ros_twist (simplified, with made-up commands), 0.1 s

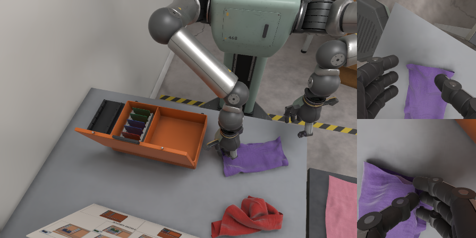R 536 10 40, 1 1 -100, -69 -73 -2, 0, tips 0 -5 143, 23 5 144, 0 12 147, -23 5 144. L 412 236 121, -1 0 -100, 91 42 -1, 48, tips 0 33 145, 23 -32 147, 0 -32 147, -23 -32 146. Base. Camera 959 26 896, -51 -23 -83, -29 95 -9

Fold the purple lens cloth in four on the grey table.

right_twist: {linear: {x: -0.003, y: -0.028, z: -0.039}, angular: {x: 0.04, y: -0.07, z: -0.26}}
right_gripper: {position: 0.000}
right_thumb: {thumb_x: 0.000, thumb_y: 0.000, thumb_z: 0.000}
right_index: {index_x: 0.000, index_y: 0.000, index_z: 0.000}
right_middle: {middle_x: 0.000, middle_y: 0.000, middle_z: 0.000}
right_ring: {ring_x: 0.000, ring_y: 0.000, ring_z: 0.000}
left_twist: {linear: {x: 0.000, y: 0.000, z: 0.000}, angular: {x: 0.00, y: 0.00, z: 0.00}}
left_gripper: {position: 0.048}
left_thumb: {thumb_x: 0.000, thumb_y: 0.000, thumb_z: 0.000}
left_index: {index_x: 0.000, index_y: 0.000, index_z: 0.000}
left_middle: {middle_x: 0.000, middle_y: 0.000, middle_z: 0.000}
left_ring: {ring_x: 0.000, ring_y: 0.000, ring_z: 0.000}
cmd_vel: {linear: {x: 0.000, y: 0.000}, angular: {z: 0.00}}
